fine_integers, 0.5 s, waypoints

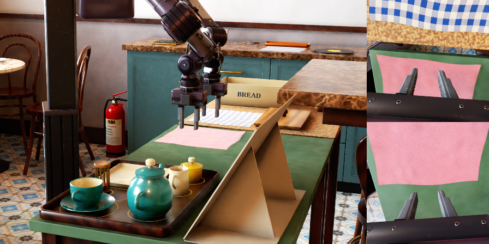R 300 -175 72, 0 0 -100, 84 -54 0, 40. L 440 35 61, 0 0 -100, 83 -56 0, 40. Base. Camera -216 -2091 557, 24 94 -23, 97 -25 1
30048,-17519,7235,-27535,-15048,-18,3959,44000,3509,6133,-27719,-14700,42,3971,0,0,0

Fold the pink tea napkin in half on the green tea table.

30260,-16228,3690,-27719,-14681,-8,3959,43951,3393,3696,-27833,-14604,-35,3971,-13,11,-1
